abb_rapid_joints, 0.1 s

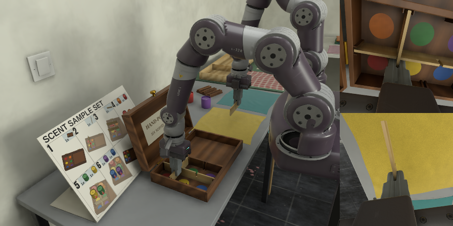R joints 17 8 32 124 0 16 -100, 311 -267 124, 1 0 -100, 99 -14 1, 3. L joints -4 34 33 94 0 19 -94, 432 164 37, 0 0 -100, -99 14 0, 3. Torso joints 719. Base. Camera 113 870 650, 38 -81 -45, -92 -39 -6
T_ROB_R: MoveAbsJ [17.4,8.1,32.0,123.7,0.3,15.6,-99.8], vmax, fine, tool0;
T_ROB_R: g_MoveTo 3.2;
T_ROB_L: MoveAbsJ [-3.8,33.6,33.2,93.6,0.0,19.1,-94.4], vmax, fine, tool0;
T_ROB_L: g_MoveTo 3.2;
Set_torso [719.1];
Set_base [0.0,0.0,0.0];

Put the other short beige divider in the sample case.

T_ROB_R: g_MoveTo 0.0;
T_ROB_L: MoveAbsJ [-3.7,34.4,33.4,93.2,0.2,18.8,-94.5], vmax, fine, tool0;
T_ROB_L: g_MoveTo 0.0;
Set_base [0.1,-0.1,0.0];
